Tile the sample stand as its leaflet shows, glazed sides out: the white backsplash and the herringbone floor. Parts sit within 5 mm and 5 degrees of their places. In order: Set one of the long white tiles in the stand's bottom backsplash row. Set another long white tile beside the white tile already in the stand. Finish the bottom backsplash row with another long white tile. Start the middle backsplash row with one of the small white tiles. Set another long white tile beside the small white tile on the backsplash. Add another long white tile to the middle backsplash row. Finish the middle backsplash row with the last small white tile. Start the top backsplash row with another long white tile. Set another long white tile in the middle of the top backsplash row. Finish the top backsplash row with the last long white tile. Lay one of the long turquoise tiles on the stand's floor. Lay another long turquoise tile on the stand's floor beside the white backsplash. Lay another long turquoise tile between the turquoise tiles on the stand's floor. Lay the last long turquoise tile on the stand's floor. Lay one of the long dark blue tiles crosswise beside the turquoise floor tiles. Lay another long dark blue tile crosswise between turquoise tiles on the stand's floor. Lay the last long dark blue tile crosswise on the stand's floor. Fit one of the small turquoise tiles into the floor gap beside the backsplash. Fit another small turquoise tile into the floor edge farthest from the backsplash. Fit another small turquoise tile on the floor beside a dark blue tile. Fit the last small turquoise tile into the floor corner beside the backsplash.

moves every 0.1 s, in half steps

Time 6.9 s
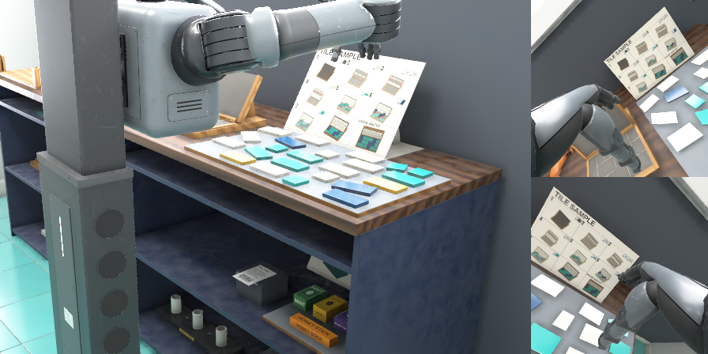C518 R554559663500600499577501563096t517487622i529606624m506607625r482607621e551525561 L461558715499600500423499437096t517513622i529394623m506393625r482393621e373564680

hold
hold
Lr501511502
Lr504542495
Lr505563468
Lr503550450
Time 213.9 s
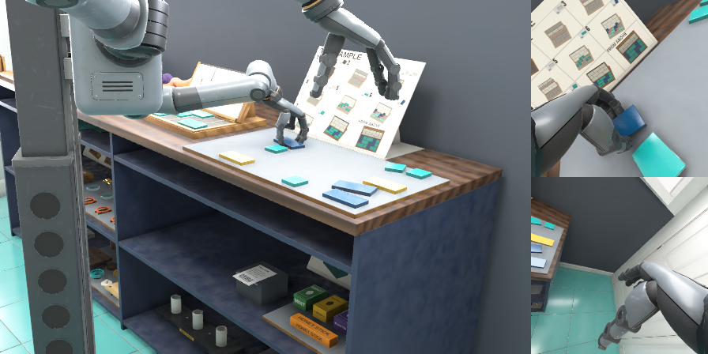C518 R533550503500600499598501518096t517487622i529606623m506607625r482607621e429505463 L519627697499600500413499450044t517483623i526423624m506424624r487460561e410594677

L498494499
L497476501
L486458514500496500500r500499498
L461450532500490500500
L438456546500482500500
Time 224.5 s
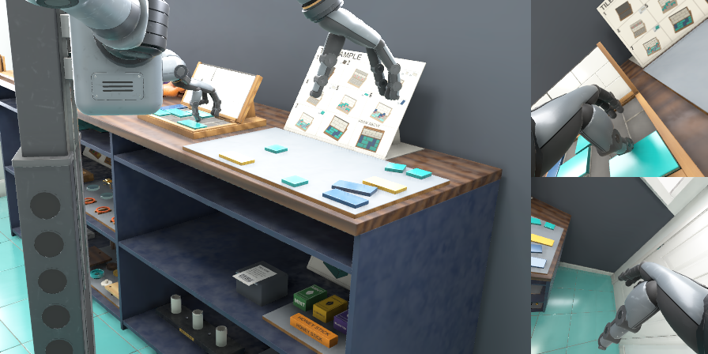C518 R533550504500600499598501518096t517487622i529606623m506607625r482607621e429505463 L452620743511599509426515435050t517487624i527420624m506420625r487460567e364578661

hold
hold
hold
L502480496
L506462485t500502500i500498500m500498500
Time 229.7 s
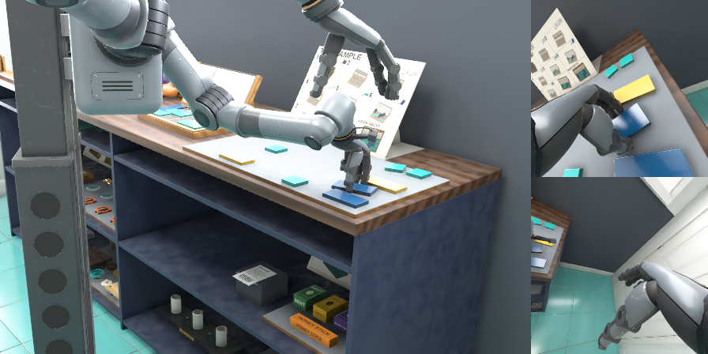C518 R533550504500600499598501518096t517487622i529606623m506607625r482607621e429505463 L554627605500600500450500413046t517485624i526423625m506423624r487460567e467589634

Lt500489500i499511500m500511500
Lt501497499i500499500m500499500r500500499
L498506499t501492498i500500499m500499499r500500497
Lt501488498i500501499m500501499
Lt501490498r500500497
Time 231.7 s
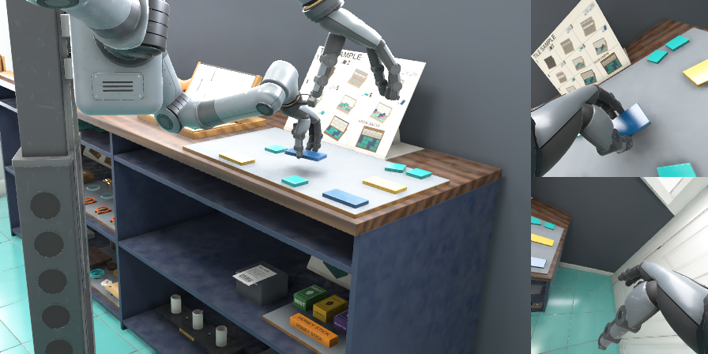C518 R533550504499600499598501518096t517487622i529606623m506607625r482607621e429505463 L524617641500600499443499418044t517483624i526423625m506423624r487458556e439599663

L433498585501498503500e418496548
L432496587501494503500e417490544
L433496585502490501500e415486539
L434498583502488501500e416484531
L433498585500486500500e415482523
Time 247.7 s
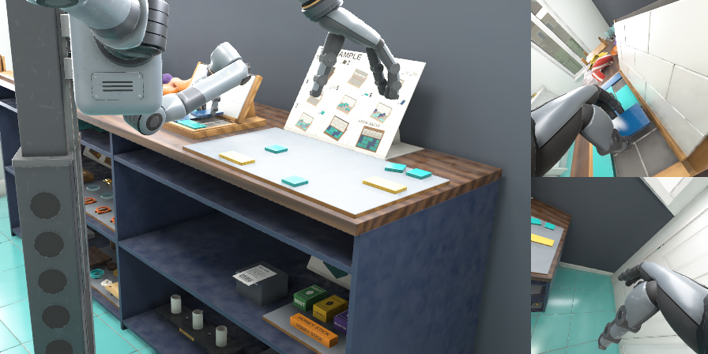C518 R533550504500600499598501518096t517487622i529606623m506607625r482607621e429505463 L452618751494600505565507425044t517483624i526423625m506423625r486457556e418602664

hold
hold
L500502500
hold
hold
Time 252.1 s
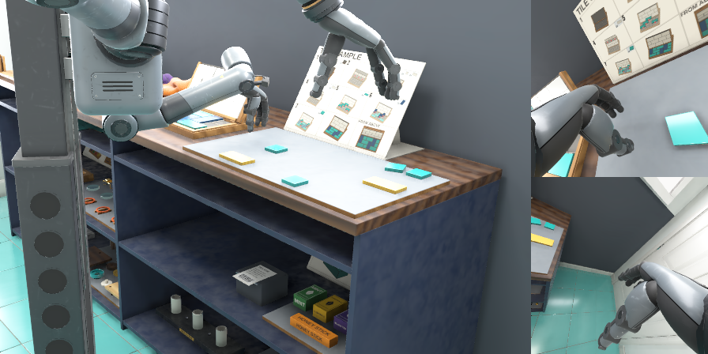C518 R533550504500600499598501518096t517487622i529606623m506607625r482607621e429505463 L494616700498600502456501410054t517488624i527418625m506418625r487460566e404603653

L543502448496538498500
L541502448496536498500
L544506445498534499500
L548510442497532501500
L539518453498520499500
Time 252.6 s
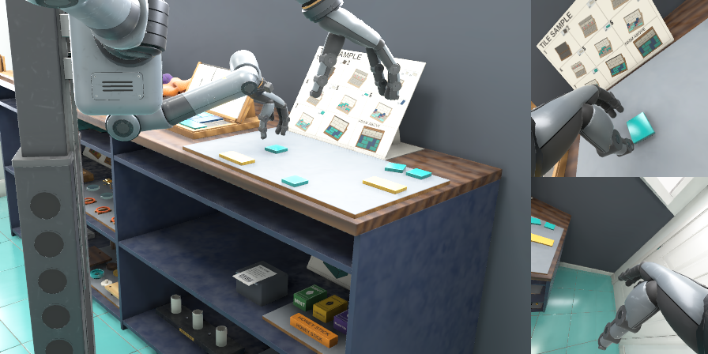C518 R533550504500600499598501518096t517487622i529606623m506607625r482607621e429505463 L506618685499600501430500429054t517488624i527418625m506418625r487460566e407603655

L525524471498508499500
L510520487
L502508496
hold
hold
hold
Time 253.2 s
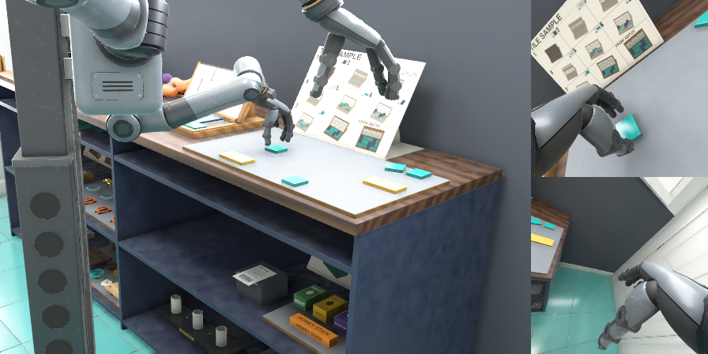C518 R533550504500600499598501518096t517487622i529606623m506607625r482607621e429505463 L508622682499600500429499430054t517488624i527418625m506418625r487460566e408604653

hold
hold
L499510502500504500500
L498522504500508500500
L497526503
L499526502
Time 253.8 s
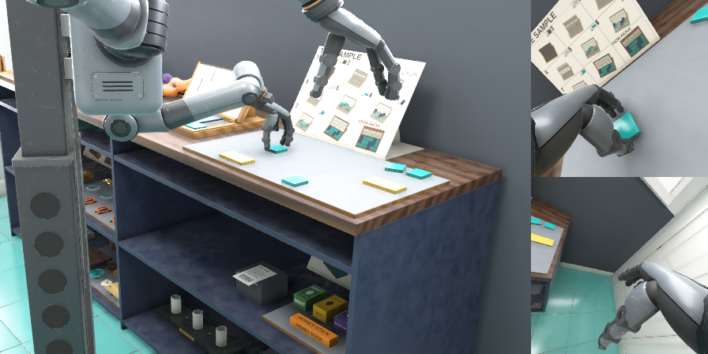C518 R533550504500600499598501518096t517487622i529606623m506607625r482607621e429505463 L508625682499600500427499432054t517488624i527418625m506418625r487460566e405603654

L500516500
hold
Lm500499500
Lt500497500i500503500m500503500
Lt500492500i499508500m500509500
Lt500488500i499512500m500512500
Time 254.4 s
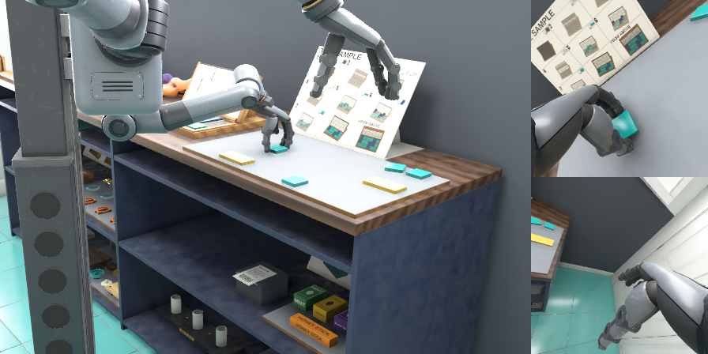C518 R533550503500600499598501518096t517487622i529606623m506607625r482607621e429505463 L508627683499600500427500432049t516487624i527421625m506422625r487460566e405603653

Lt500488500i499511500m500510500
Lt501498499i500500499m500501499
Lt501493499i500500499m500502499r500500499
Lt501489498i500502499m500503498r500500497
Lm500504499
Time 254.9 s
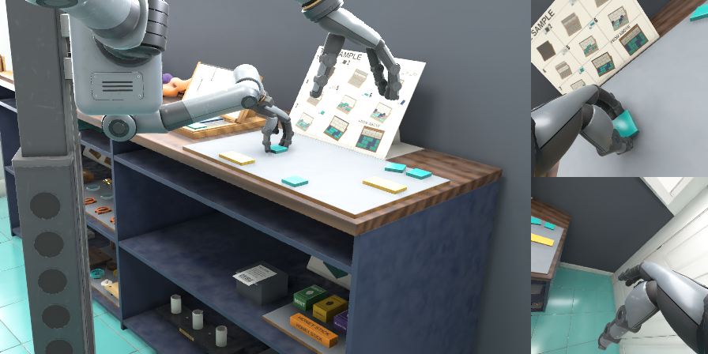C518 R533550503500600499598501518096t517487622i529606623m506607625r482607621e429505463 L508627682499600500427500432044t516485624i526424625m506424625r487460565e405603653

Lt501488499i500506500m500506499r500500497
Lr500500497
Li500506499r500500497
hold
Lr500500497
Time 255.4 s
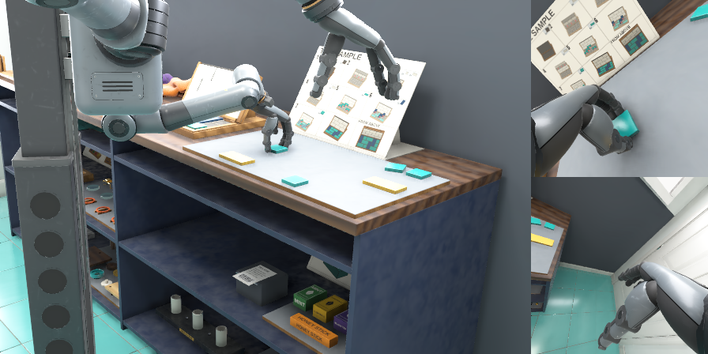C518 R533550503500600499598501518096t517487622i529606623m506607625r482607621e429505463 L508627682499600500427500432044t517484624i526424625m506424625r487460560e405603653

hold
L500494500
L497474501r500499498
L486458518500496500500e500496515
L466454547500490500500
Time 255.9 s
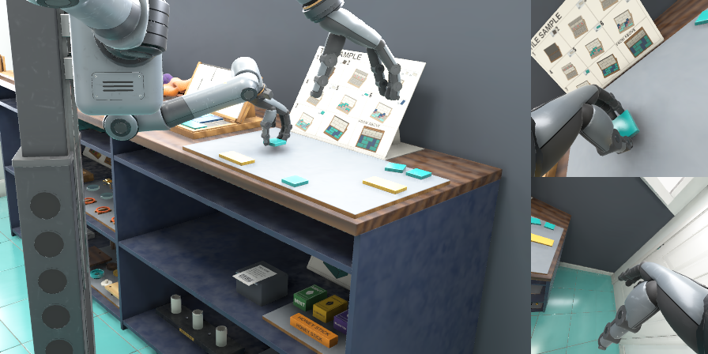C518 R534550503499600499598501518096t517487622i529606623m506607625r482607621e429505463 L506621685499600500428499431044t517484624i526424625m506425625r487459557e405603655

L450464568500480500500t501488498r500498499
L443480576500472500500
L442492578500466500500
L443496576500464500500
L443498576500462500500
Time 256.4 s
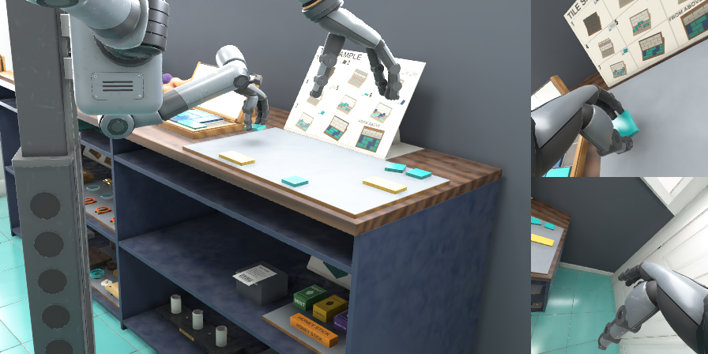C518 R533550504500600499598501518096t517487622i529606623m506607625r482607621e429505463 L492617704500600499448499415043t517484624i526424625m506424625r486457556e401602655

L442496578502462501500
L444496579502464501500e498498510
L445496577502464501500e501498513
L444496574499464502500e505498513
L443496576500462500500e510498517
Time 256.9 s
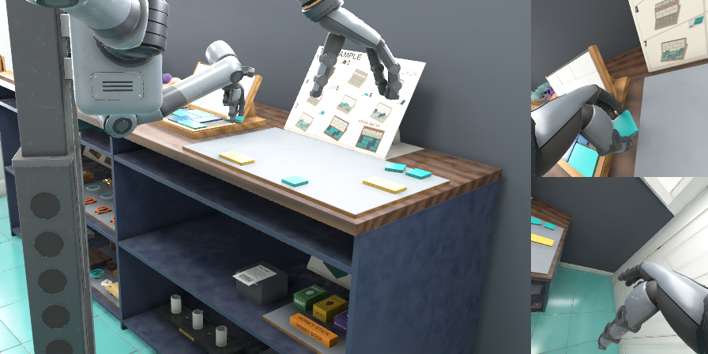C518 R533550504500600499598501518096t517487622i529606623m506607625r482607621e429505463 L475616727500600499484499401043t517484624i526424625m506424625r486457556e401602657

L445496577502462501500e511496520
L445496577502464501500
L443496576502464501500
L443496576502464501500
L446494575502464501500
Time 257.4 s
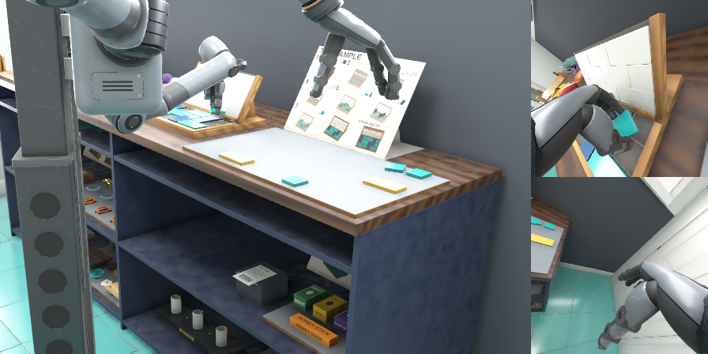C518 R533550504500600499598501518096t517487622i529606623m506607625r482607621e429505463 L461615746500600500515500401043t517484624i526424625m506424625r486457556e405600663

L443496576500464500500
L443496576500464500500e517484544
L445496577502464501500e516480545
L445496577502464501500e518478546
L445496577500464500500
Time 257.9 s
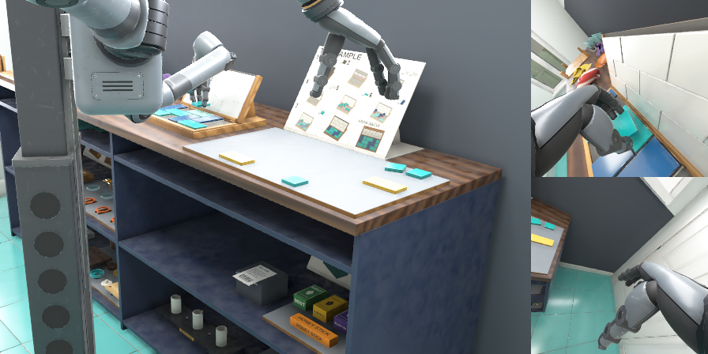C518 R533550504500600499598501518096t517487622i529606623m506607625r482607621e429505463 L444614769500600499551499414043t517484624i526424625m506424625r486457556e410596674

L443498576502466501500
L442504578502472501500
L452514565502482501500
L470526542
L486526518
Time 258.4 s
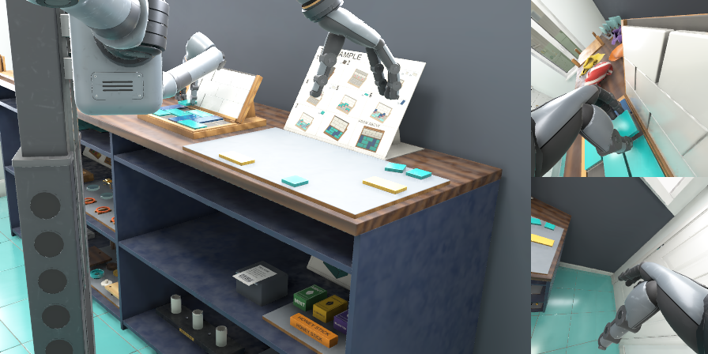C518 R533550504500600499598501518096t517487622i529606623m506607625r482607621e429505463 L432618785500600499566499425043t517484624i526424625m506424625r486457556e414589685

L495514507
hold
hold
L501502498
hold
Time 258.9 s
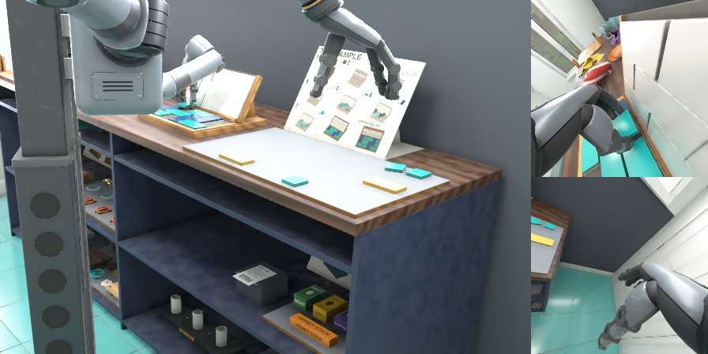C518 R533550504500600499598501518096t517487622i529606623m506607625r482607621e429505463 L432619786500600500565500424043t517484624i526424625m506424625r486457556e414589685

L500500500
Lt500489499i500505500m500507498
hold
hold
hold
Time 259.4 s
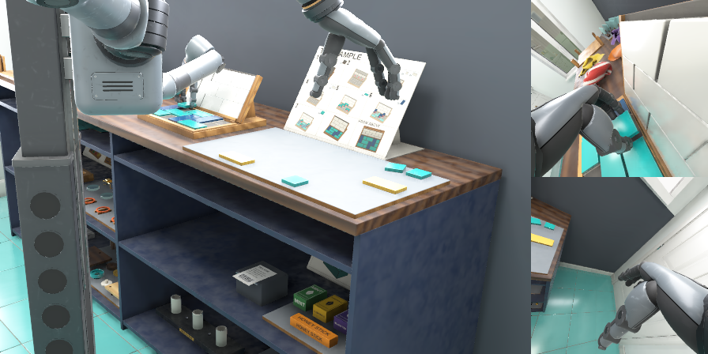C518 R533550504500600499598501518096t517487622i529606623m506607625r482607621e429505463 L432619786500600500565500424044t516485624i526424625m506425625r486457556e414589685

hold
L499502497499500502500
L499504497498502506500
L499506497
L500506500t501491499i500503499m500505499
Lt500497500i500501500m500502500
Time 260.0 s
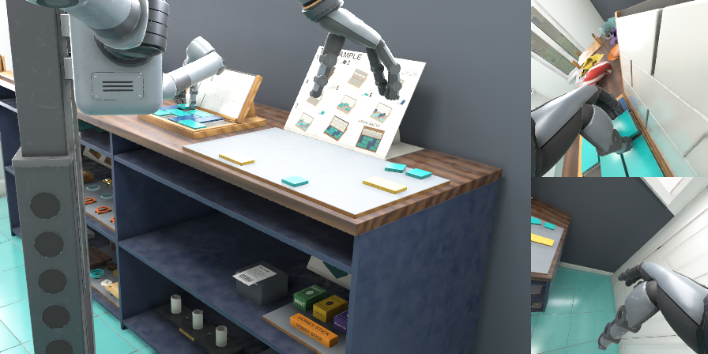C518 R533550504500600499598501518096t517487622i529606623m506607625r482607621e429505463 L431620785497600499565501424044t516485624i526424625m506425625r486457556e414589685

Lt500501500i500499500m500499500
Lt500501500i500499500m500499500
Lt500502500i500498500m500498500
Lt500502500i500497500m500498500
Lt500503500i500496500m500496500
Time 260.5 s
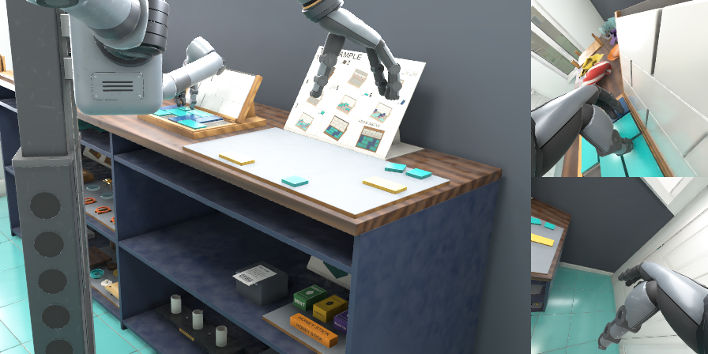C518 R533550504500600499598501518096t517487622i529606623m506607625r482607621e429505463 L431620785497600499565501424050t516488624i526421625m506422625r486457556e414589685

Lt501501500r500501505
Lt501500500
Lt501499500r500501505
Lr500501505
Lr500501505
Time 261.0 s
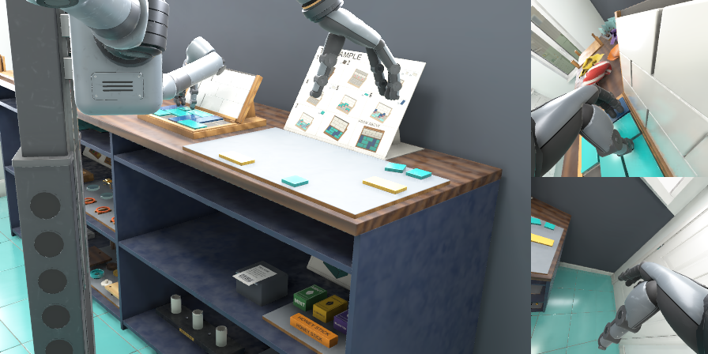C518 R533550504500600499598501518096t517487622i529606623m506607625r482607621e429505463 L431620785497600499565501424052t517488624i527419625m506419625r487459564e414589685

Lr500501504
L500496500
L502480496
L505464487t500501500i500499500m500499500
L521466459500504500500
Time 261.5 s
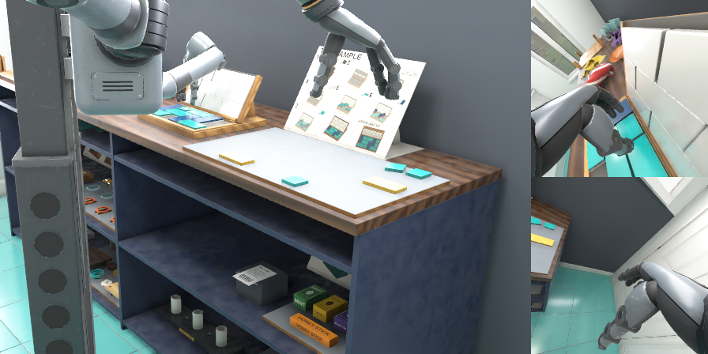C518 R533550504500600499598501518096t517487622i529606623m506607625r482607621e429505463 L432615783497600499565501424053t517488624i527418625m506419625r487459566e414589685

L537476426498508499500e487528462
L546488409498514499500e482534449
L548496403500520500500e482534443
L550502404500524500500e482532439
L550504404498528499500e479526440
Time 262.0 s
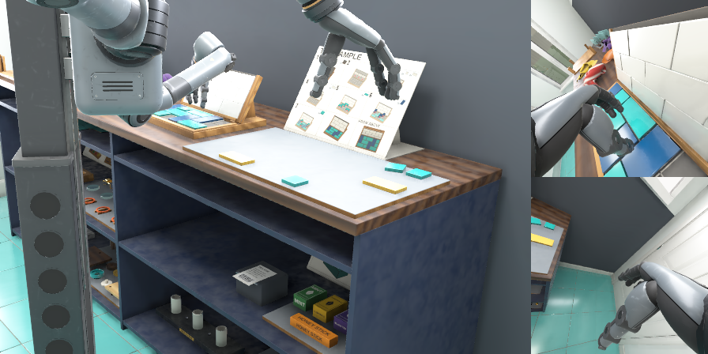C518 R533550503500600499598501518096t517487622i529606623m506607625r482607621e429505463 L445613759498600500550501414054t517488624i527418625m506418625r487459566e410598671

L548504403497530501500e478522443
L549504401498530499500e480520444
L551502402498528499500e481516447
L550502404498528499500e481510451
L551504402498530499500e477506456
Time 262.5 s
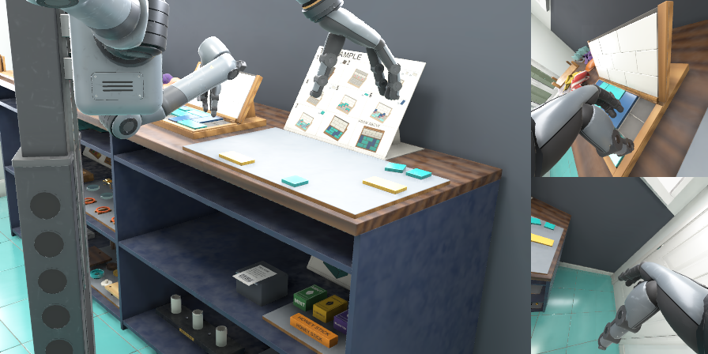C518 R533550504500600499598501518096t517487622i529606623m506607625r482607621e429505463 L459614732498600500525501403054t517489624i527418625m506418625r487459566e404602656

L551504402498530499500e462496476
L551502402498530499500e463494485
L548502403498530499500e478498480
L550504404498528499500e488502476
L550504404498528499500e487496490
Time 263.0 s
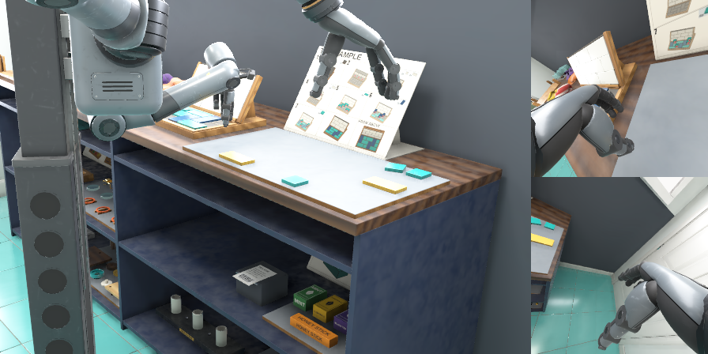C518 R533550504500600499598501518096t517487622i529606623m506607625r482607621e429505463 L472614706498600500498500400054t517489624i527418625m506418625r487459566e396602649

L551504402498530499500e487496499
L548504403498530499500e497500497
L548502403498530499500e507502494
L550502404498530499500e515504495
L550504404498528499500e520506498
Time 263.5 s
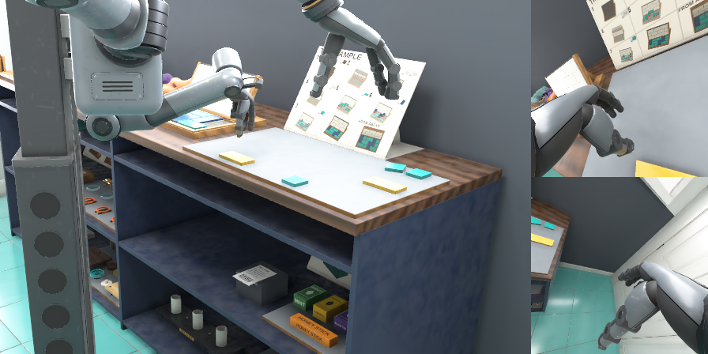C518 R533550504500600499598501518096t517487622i529606623m506607625r482607621e429505463 L486615679499600500471500404054t517489624i527418625m506418625r487459566e396602648

L550504404498528499500e525506497
L550502404498530499500e530508495
L550502404498530499500e535508495
L550502404498530499500e541508500
L548502405498528499500e547508506
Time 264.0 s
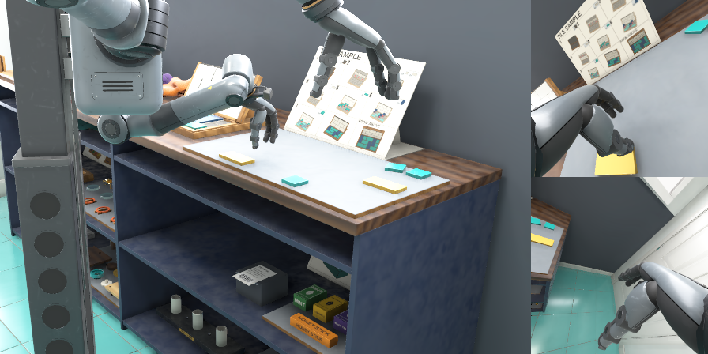C518 R533550503500600499598501518096t517487622i529606623m506607625r482607621e429505463 L499616652499600500446500416054t517489624i527418625m506418625r487459566e405604648

L548504403498528499500e549508501
L549502406498528499500e552506489
L550502404498528499500e555504481
L548502403498526499500e555504477
L548506405498520499500e556502469
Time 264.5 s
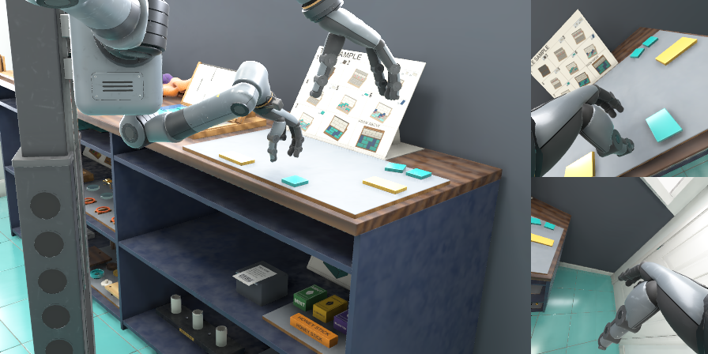C518 R533550504500600499598501518096t517487622i529606623m506607625r482607621e429505463 L513616626499600500427500432054t517489624i527418625m506418625r487459566e420606645

L544510414498512499500e551498465
L532518437498506499500e535498473
L520522463
L508518486
L502508496
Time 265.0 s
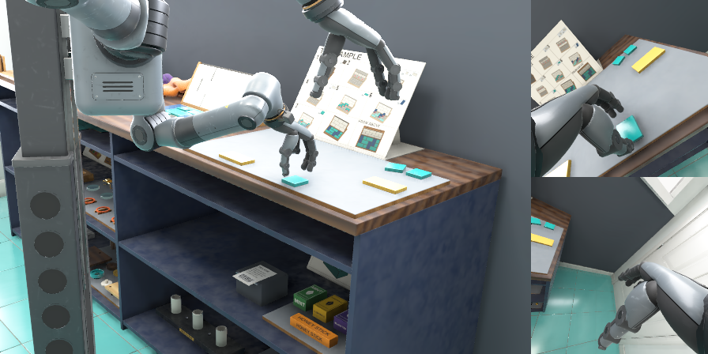C518 R533550503500600499598501518096t517487622i529606623m506607625r482607621e429505463 L519621614499600500424499435054t517489624i527418625m506418625r487459566e428606639

hold
hold
hold
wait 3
L497514501
L495526502
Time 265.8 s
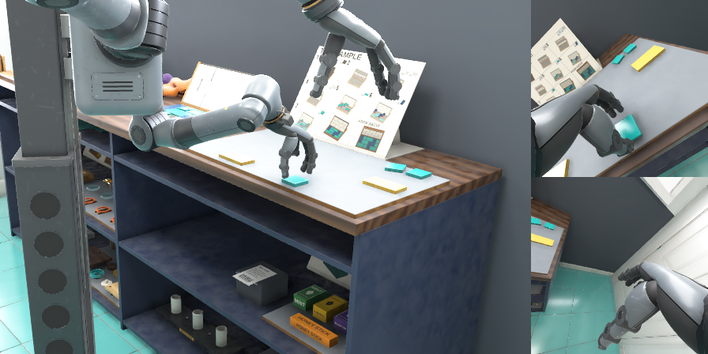C518 R533550503500600499598501518096t517487622i529606623m506607625r482607621e429505463 L519623614499600500424499435054t517489624i527418625m506418625r487459566e427606639

L495530502502500501500
L497526501
L500516500
hold
hold
Lt500497500i500503500m500503500
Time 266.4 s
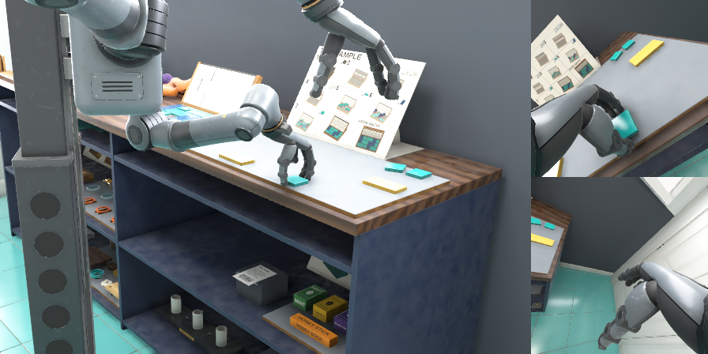C518 R533550503500600499598500518096t517487622i529606623m506607625r482607621e429505463 L518627614500600501424500435054t517489624i527418625m506418625r487459566e425606640

Lt500492500i499508500m500509500
Lt500488500i499512500m500512500
Lt500489500i499512500m500511500
Lt500497499i500499499m500500499
Lt501493499i500499499m500501499r500500498
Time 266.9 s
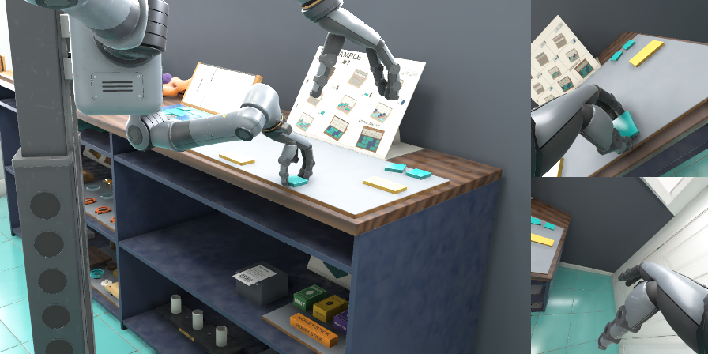C518 R533550503500600499598501518096t517487622i529606623m506607625r482607621e429505463 L518627614500600501424500435044t516486624i526425625m506425625r487459566e425606640

Lt501488498i500501499m500503498r500500497
Lt501489499i500503500
Lt501489499i500506500m500507499r500500497
Lr500500497
hold
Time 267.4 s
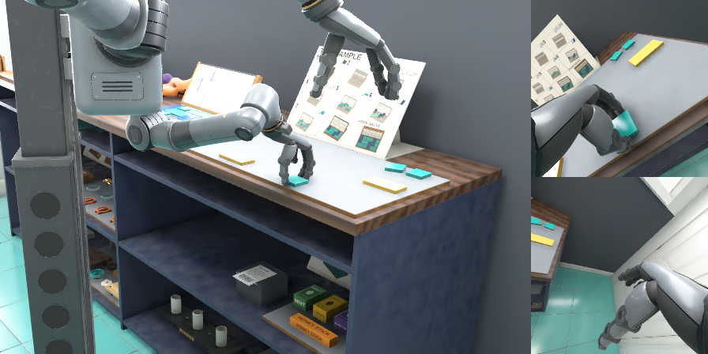C518 R533550503500600499598501518096t517487622i529606623m506607625r482607621e429505463 L518627614500600500424500435044t517484624i526424625m506424625r487459562e425606640

Lt501489498r500500497
hold
hold
L499492502i500505499r500499498
L498474504
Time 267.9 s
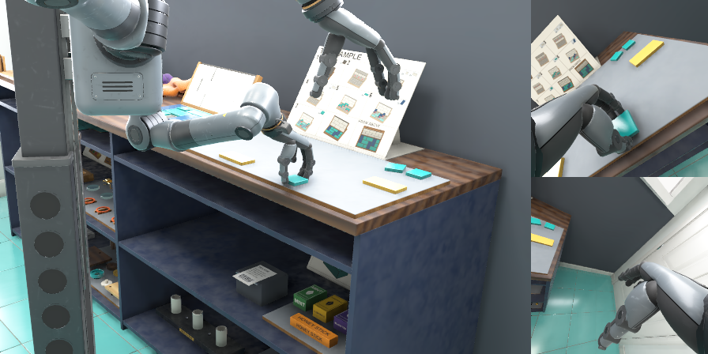C518 R533550504500600499598501518096t517487622i529606623m506607625r482607621e429505463 L518626614499600500424500435044t517484623i526424625m506424625r487459558e425606640

L496458526
L488456560r500499499
L481468588e478496549
L480482602e468494567
L481492605e460492561
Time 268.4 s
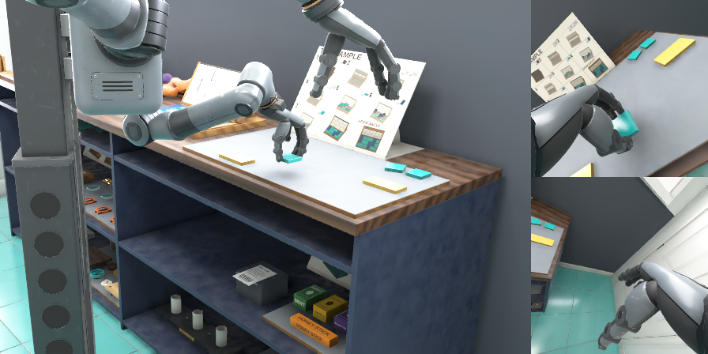C518 R533550504500600499598501518096t517487622i529606623m506607625r482607621e429505463 L514617634499600500424499435044t517484623i526424625m506424625r486458557e421605649

L479496604e454490548
L479498604e452488543
L479498604e454486539
L479496604e457486536
L478496606e459484533
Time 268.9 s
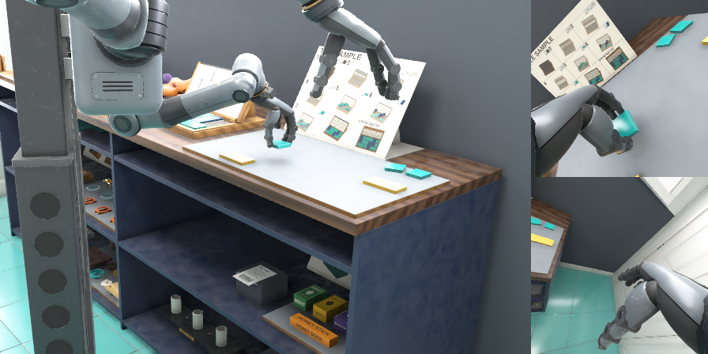C518 R533550504500600499598501518096t517487622i529606623m506607625r482607621e429505463 L508617663499600500424499435044t517484623i526424625m506424625r486458557e409602661

L479498604e462482530
L479498604e464482529
L479496604
L477496605
L473498603
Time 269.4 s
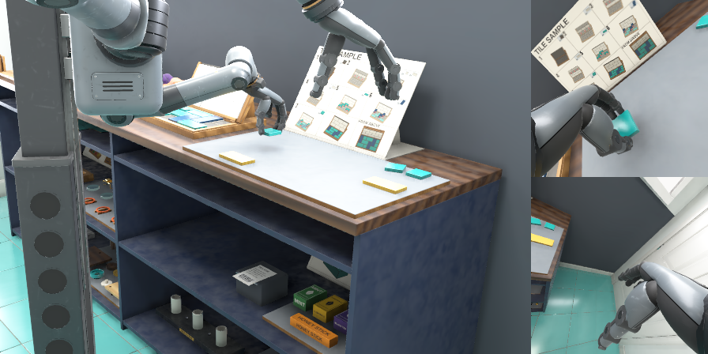C518 R533550504500600499598501518096t517487622i529606623m506607625r482607621e429505463 L502616692499600500424499435044t517484623i526424625m506424625r486458557e400597668

L465498600
L456496597
L446496590503500497500
L437496586
L427496578e444472501
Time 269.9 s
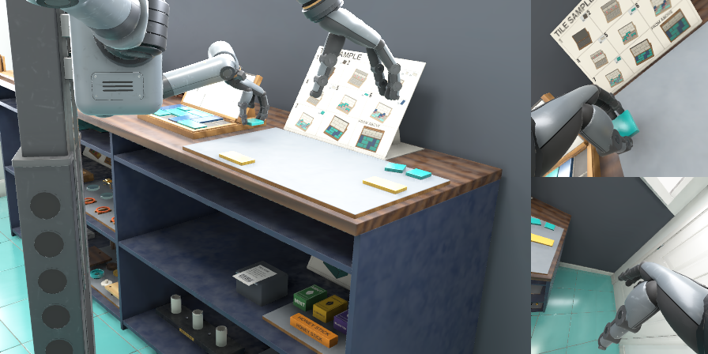C518 R533550504500600499598501518096t517487622i529606623m506607625r482607621e429505463 L488615717500600501424500435044t517484623i526424625m506424625r486458557e390592671

L420498569503498499500e440470493
L416498563503498497500
L412496557t500489499
L406496555503500499500
L407498553503500499500
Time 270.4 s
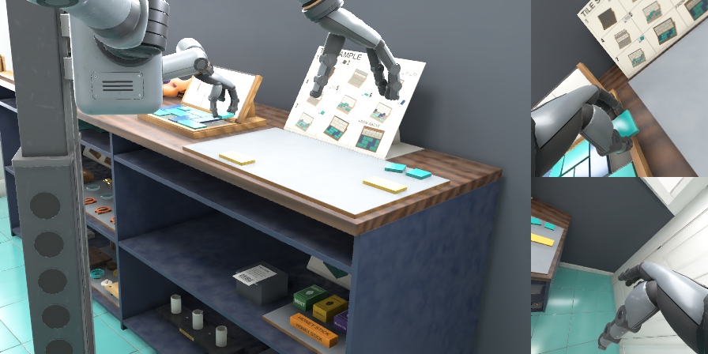C518 R533550504500600499598501518096t517487622i529606623m506607625r482607621e429505463 L464615733502600503424503435044t516484623i526424625m506424625r486458557e374584667

L406498555503500499500
L407498553
L407498553501498498500
L407498553502498496500
L407498553
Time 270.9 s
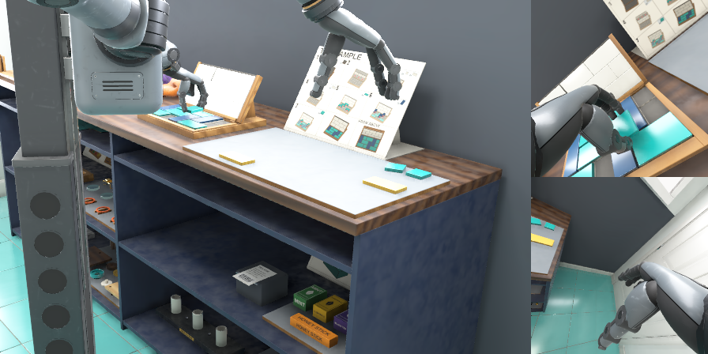C518 R533550504500600499598501518096t517487622i529606623m506607625r482607621e429505463 L439614748504600504425506434044t516484624i526424625m506424625r486458557e363576662

L410500552503500499500
L412506551
L429516540
L458528524
L483526510
